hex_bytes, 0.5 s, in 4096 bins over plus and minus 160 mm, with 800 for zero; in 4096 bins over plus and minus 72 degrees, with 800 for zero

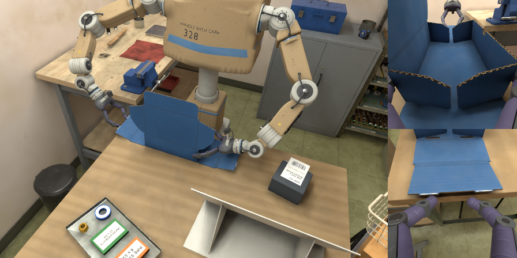R -302 870 981, 66 67 -33, -45 0 -89, 44, tips 0 -31 146, 0 30 147. L 66 842 831, -90 25 37, 38 0 93, 126, tips 0 87 137, 0 -86 138. Base. Camera 887, 3 68 73, 100 -4 0

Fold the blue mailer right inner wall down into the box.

99F81C88080B8017F8A618008008008008008008008008008008008000008008747C18007637B3800800800
